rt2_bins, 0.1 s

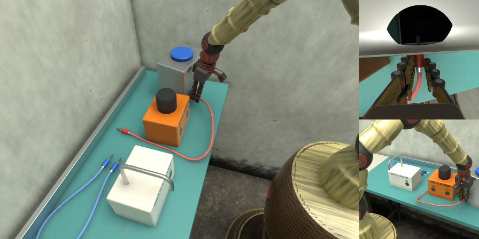R 589 -276 75, 19 -3 -98, -16 -99 0, 19. Base. Camera 352 452 749, 28 -62 -74, -92 -39 -2

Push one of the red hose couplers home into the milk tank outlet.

0 132 127 128 127 125 128 255 128 128 128
